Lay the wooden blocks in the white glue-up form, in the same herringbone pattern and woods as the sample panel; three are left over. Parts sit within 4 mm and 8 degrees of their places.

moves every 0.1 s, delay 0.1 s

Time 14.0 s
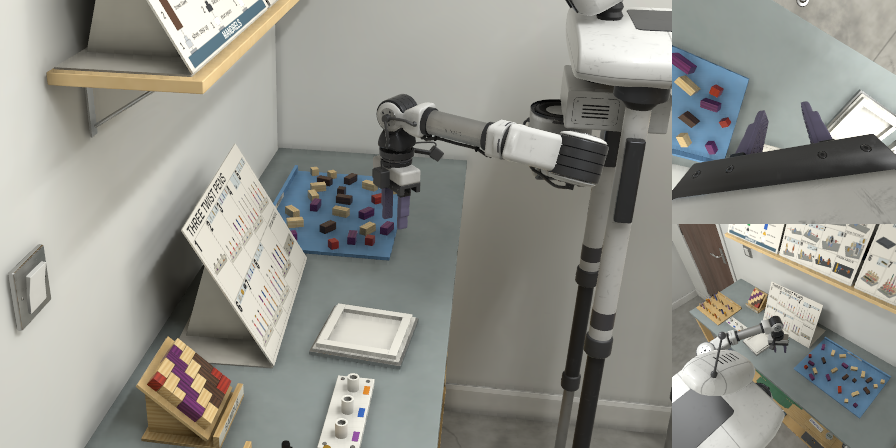C525 R530698672500600499554499416040e604642623

R480529563500460501500e438517516
R484519553501467501500
R487509541501474501500
R492503525500484501500
R496501512500492500500
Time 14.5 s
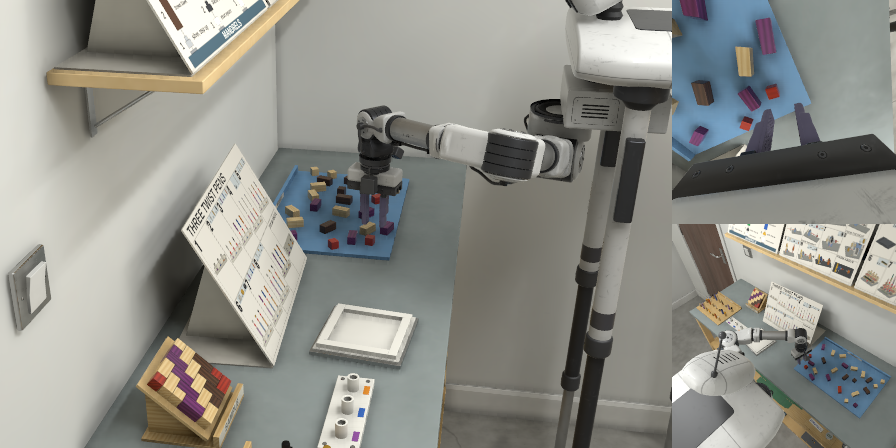C525 R521711700500600499592500460030e578644632

R499500504
R499499501501499500500
hold
hold
hold
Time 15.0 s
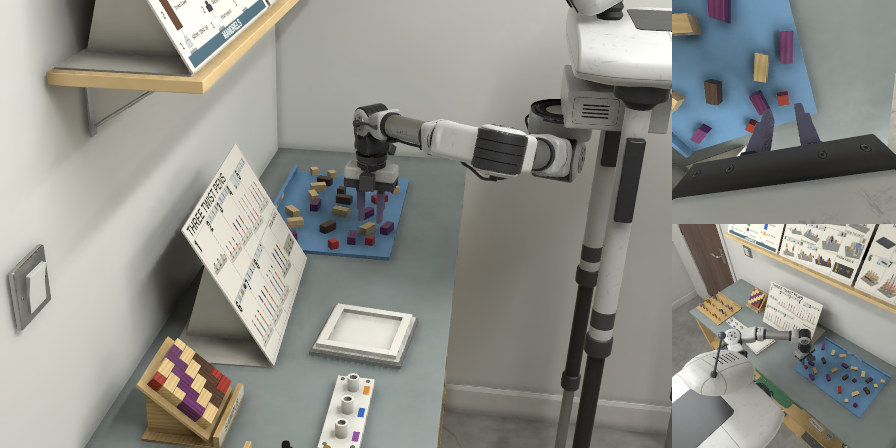C525 R520712705500600500596500471030e575644634

R501505500500502500500
R501510499500504500500
R500515499500504500500
R500517499500504500500
R500519500
